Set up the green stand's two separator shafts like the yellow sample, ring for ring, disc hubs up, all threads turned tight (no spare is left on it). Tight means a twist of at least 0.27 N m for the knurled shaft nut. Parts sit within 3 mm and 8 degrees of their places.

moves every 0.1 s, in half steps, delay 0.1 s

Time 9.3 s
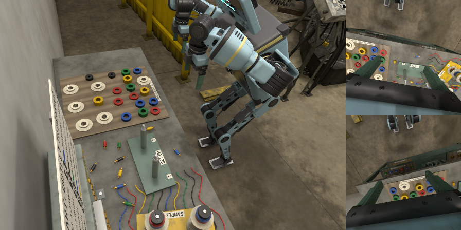C547 R524674532500600500533500406110e517633606 L534654442500600500534500406110e601628417

hold
R500496500e494508497 L500494500e494506497
R500482500e487518490 L502482500e485514492
R500468500e485516486 L502468500e481506492
R502456500e487502486 L500456500500500502500e488482499
R502446500500500502500e494492485 L500446500e497460506
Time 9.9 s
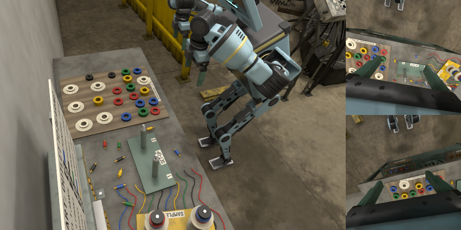C547 R524669532500600500533500406110e515636605 L534649442500600500534500406110e598629416

R502446502e498486486 L502444500e501452510
R500454500e499482490 L502452500e503456508
R500460500e503478494 L500460500e504460504
R500460500e503474494 L500460500e504458504
R500456500e505472494 L500456502e503456506
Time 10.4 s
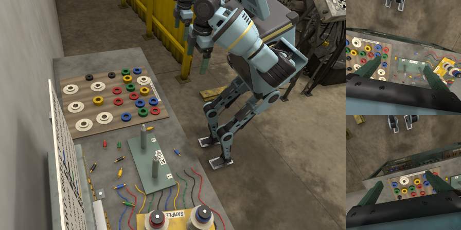C547 R524655532499600500533501406110e515631601 L534635442499600500534500406110e598618418

R500458500e507472495 L500458502e503456506
R500464500e507476495 L500464500e503460506
R498474500500500498500e506484497 L498476498e504468504
Re504496498 L496494498500500498500e500482502
R498502498500500498500 L496504498
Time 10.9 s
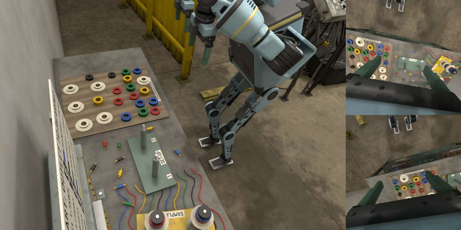C547 R524645532500600500533500406110e516624600 L534625442500600500533500406110e599606420

hold
R500500500 L500500500
hold
hold
B501501501
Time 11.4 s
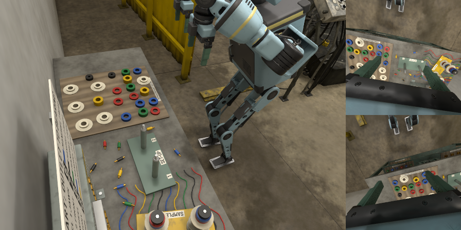C547 R524646532500600500533500406110e517625600 L534626442500600500533500406110e599606420

B502504504
B504508507
B507513511
R500500496 B510517515
B512521519
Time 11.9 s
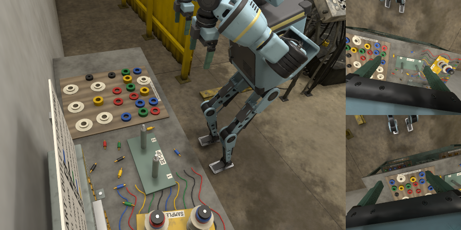C547 R524646524500600500536500407110e515625594 L536626435500600500536500407110e601606416

B514525521
B515528524
B516531527
B518533529
B519535530
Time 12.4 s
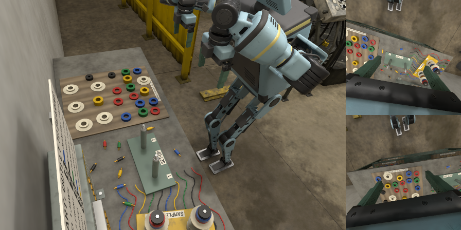C547 R524646497500600500544500410110e509625567 L544626410500600500544500410110e610606398

B520536532
B520537533
B520538533
B520538532
B520537532
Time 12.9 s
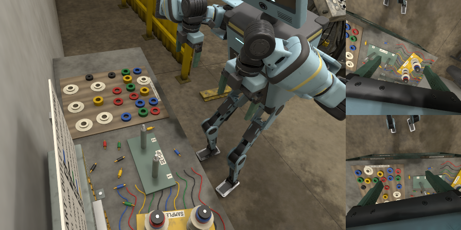C547 R528646461500600500555500417110e505625529 L559626377500600500555500416110e626606373

B519535531
B518533530
B517531528
B516529525
B514526522
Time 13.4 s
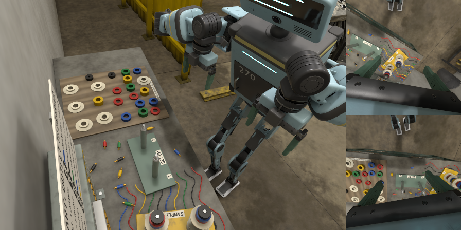C547 R536646429500600500564500423110e505625493 L576626348500600500564500423110e644606352

B512522519
B510518516
B508514513
B505510509
B503505505
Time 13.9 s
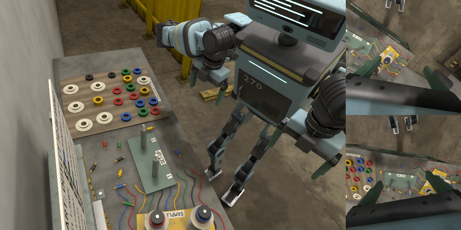C547 R542646411500600501569500428110e507625471 L587626333500600500569500428110e655606341

hold
hold
hold
hold
hold
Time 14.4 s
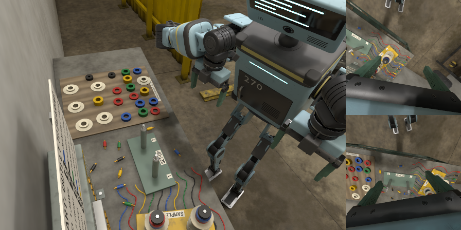C547 R542646410500600500569500428110e507625469 L588626333500600500569500428110e657606339

hold
R494502499498506498500
R484506496496516496500
R473512491495530493500e487506525
R459518487491544489500e484504532
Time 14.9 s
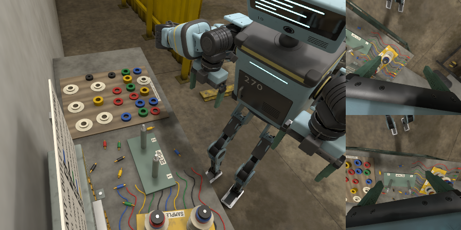C547 R540647409502600498563497422110e507625470 L588626333500600500569500428110e657606339

R443522486489556487500e478510548
R427528484488568485500e478510554
R413532486486578480500e477514564
R398534490484586478500e478516572
R383536499482592478500e481516578
